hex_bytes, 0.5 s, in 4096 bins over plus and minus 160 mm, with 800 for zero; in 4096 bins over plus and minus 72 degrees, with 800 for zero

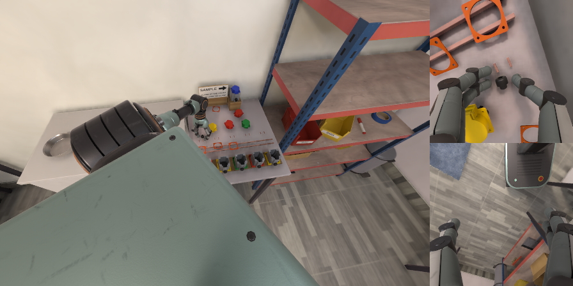R 261 696 -188, 1 100 0, -63 0 78, 126, tips 0 -75 146, 12 74 147, -12 74 147. L -77 776 543, 1 98 -17, -95 6 31, 30, tips 0 25 145, 12 -23 147, -12 -23 147. Base. Head 51 57. Camera 795, 0 84 54, 100 0 0

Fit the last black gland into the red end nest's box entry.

8008008008008008000008008008008008008008008008008007FF804800800800DF980078D7FF8008517FA8008547FC800800800800800
